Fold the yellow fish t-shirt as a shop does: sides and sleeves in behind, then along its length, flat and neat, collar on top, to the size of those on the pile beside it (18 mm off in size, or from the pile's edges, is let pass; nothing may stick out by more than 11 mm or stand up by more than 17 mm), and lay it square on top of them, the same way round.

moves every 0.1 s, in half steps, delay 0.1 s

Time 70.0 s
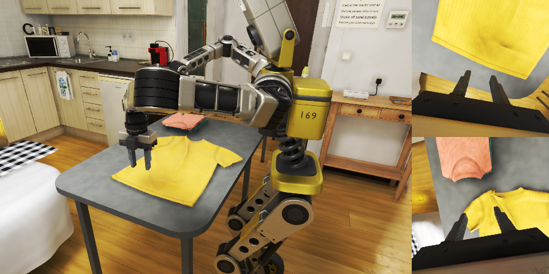C524 R465595538491596525595515474060e525520567 L447608433501600500596499472043e477527372

hold
hold
hold
hold
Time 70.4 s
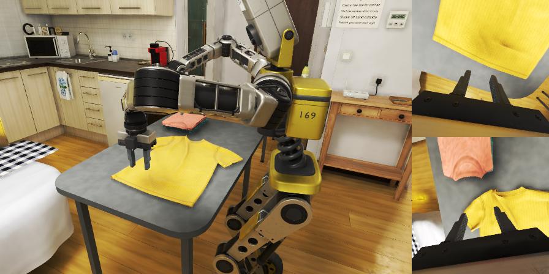C524 R466594538491596525595516474060e526520567 L448607433500600500596500472043e477527372

hold
R492500497497496499500 L489500510500502500500
R482502496496490497496 L479502520500504500500
R477506494495486496500 L469502527500504500500
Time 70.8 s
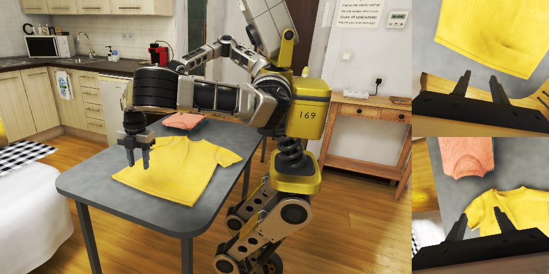C524 R465594538491597523596514477056e525521567 L446607435500600500596500470043e476527374

R471508492494486496497 L464504530500506500500
R469514491493484495500 L461506533500508500500
R466520490492480493496 L460508536500508500497
R465526489490478494500 L457510535501508502500
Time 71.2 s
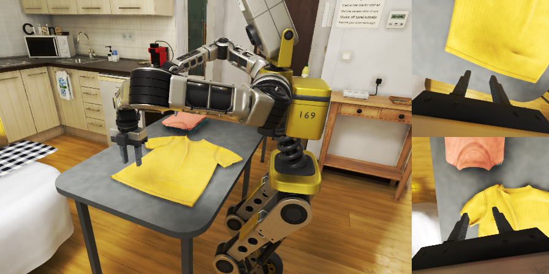C524 R458597536493598517599509489049e520524564 L437609442501600500594499466041e472530384

R464530487490476494496 L459514534501508502500
R463536485490476494500 L461516533501508502500
R463540485490476494497 L464520530500510500500
R466544486490476494500 L465522524500510500500
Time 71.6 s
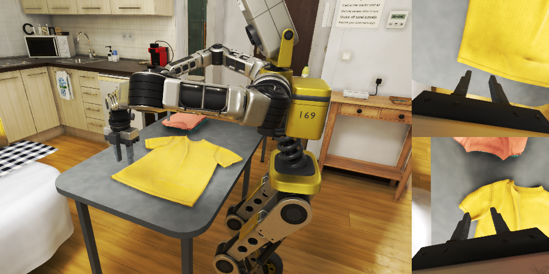C524 R450605533496600508600504506042e514531560 L429612449501600500591499459040e468534394

R470544486490476494496 L471522522501508502497
R472544485490478494500 L475524517501506502500
R475542486491482496500 L480526513501506502500
R478544489495490498500 L484530508
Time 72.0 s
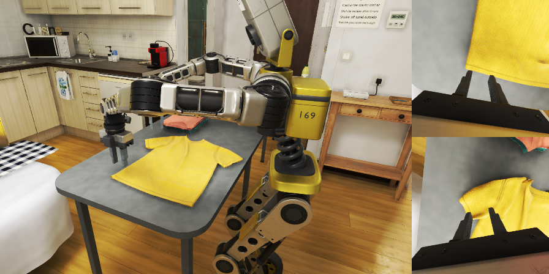C524 R444615530500600500598500522038e509540554 L423617453500600500589500455037e467539400

R479542490 L488534506
R484540490 L491532505
R487534493 L493526504
R495520498 L496514502
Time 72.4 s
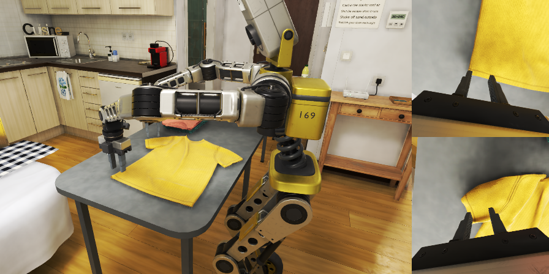C524 R440624528500600500597500523038e506546549 L421625454500600500589500454037e467544404

hold
hold
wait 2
R496504500 L500506496
R489510501500498500500 L499510494499500498500
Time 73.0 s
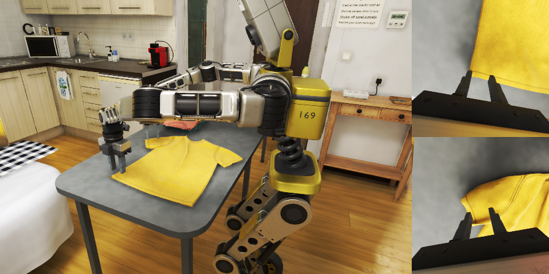C524 R440624528500600500597500523038e505547549 L421625454500600501589501454037e467545404

R488516499 L498516492
R489518501 L496518493
R494522501502500499500 L497520495498500501500
R498522501 L498520496
